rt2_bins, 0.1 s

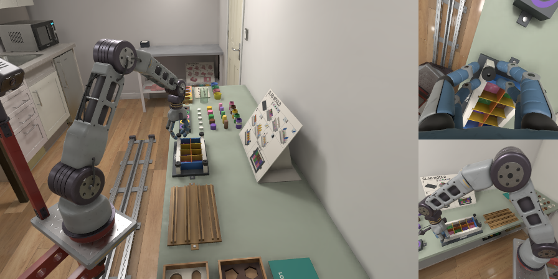R 887 45 65, 0 1 -100, 88 -47 0, 30, tips 18 -23 147, 18 23 147, -18 23 147, -18 -23 147. Base. Camera -8 -715 708, 73 47 -50, 54 -84 -1

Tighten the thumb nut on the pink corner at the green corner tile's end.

0 127 124 128 129 128 140 194 128 128 128 128 128 128 128 128 128 128 128 128 128 128 128
